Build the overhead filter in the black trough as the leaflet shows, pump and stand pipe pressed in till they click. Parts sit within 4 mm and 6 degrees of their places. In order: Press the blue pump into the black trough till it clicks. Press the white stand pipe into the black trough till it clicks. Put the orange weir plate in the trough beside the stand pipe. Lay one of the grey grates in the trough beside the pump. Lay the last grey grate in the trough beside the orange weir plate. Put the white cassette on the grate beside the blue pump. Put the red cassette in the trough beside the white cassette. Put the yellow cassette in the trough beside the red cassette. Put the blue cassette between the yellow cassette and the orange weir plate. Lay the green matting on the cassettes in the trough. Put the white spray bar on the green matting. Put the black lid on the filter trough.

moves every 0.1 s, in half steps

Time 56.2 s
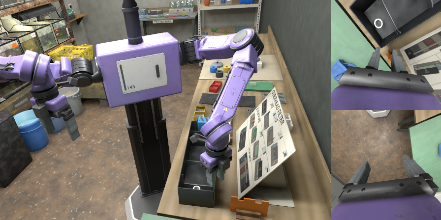C532 R411609394500600500591500459094e344568443 L529668391500600500581500559033e564573456

L561502470500452500500
L560504470500452500500
L560504470500454500500
L560504470500454500500e503516497
L560504472499454498500
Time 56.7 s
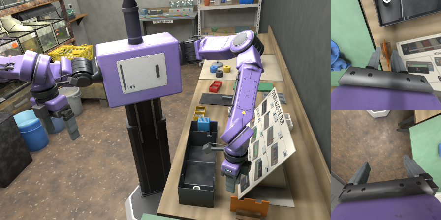C532 R411608394500600500591500459094e344568443 L542668384500600500555500584033e564574455

L560504472499452498500
L558502473499454498500
L553502475500458500500
L538506480500470500500
L523508488498482501500
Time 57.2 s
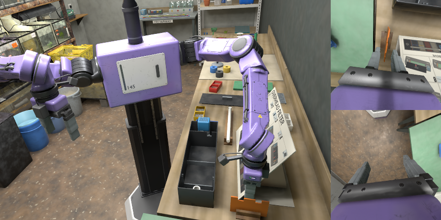C532 R411609394500600500591500459094e344568443 L553669379500600501527499596033e563577454

L511506494
L506504498
L502502499499498498500
hold
L500500500
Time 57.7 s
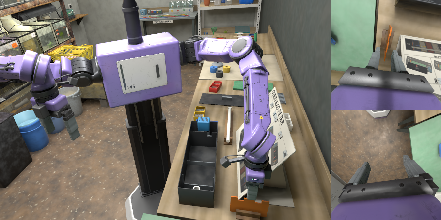C532 R411609394500600500591500459094e344568443 L554670378500600500525500597033e563578453

hold
hold
L501514504
L500532506501500502500
L501556508e502534495
L500568506e499542492
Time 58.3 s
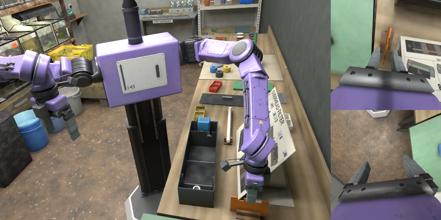C532 R411609394500600500591500459094e344568443 L554676379500600500525500597033e563581453

L501566504e497542491
L501554502
L500532500
hold
hold
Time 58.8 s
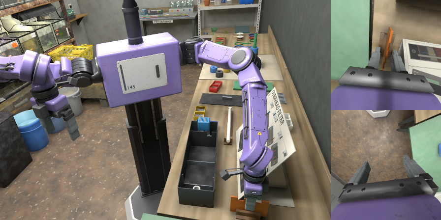C532 R411609394500600500591500459094e344568443 L554685380500600500525500597033e562587451

hold
L500500500500498500467
hold
hold
hold
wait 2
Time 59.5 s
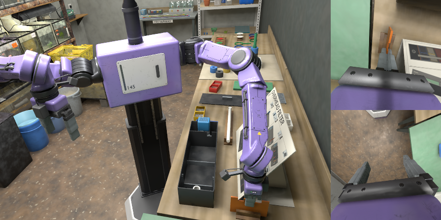C532 R411609394500600500591500459094e344568443 L554685380500600500524500597003e562587451

L500484500
L500466500
L495432504
L487406511e516438522
L468390524e518422532
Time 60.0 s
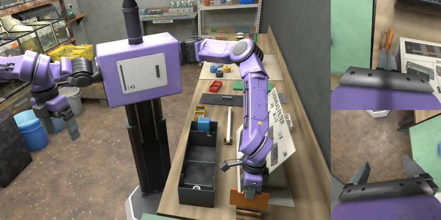C532 R411609394500600500591500459094e344568443 L553673380500600500524500597003e563580453

L450388539e513414536
L430400553502498499500e505414538
L416412562
L404428570
L400444576503498501500
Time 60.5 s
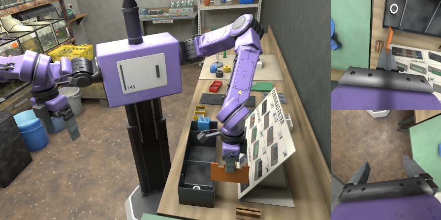C532 R411609394500600500591500459094e344568443 L536653392500600500523500597003e564562461

L395466580501496502500e481444524
L393488580e477456512
L401518573e471472497
L416540562502498499500e467486484
L444550541
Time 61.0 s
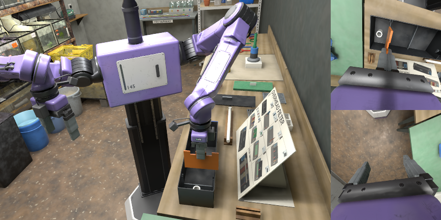C532 R411608394500600500591500459094e344568443 L516655408500600500521500598003e559553463

L471544521
L492526507
hold
hold
hold
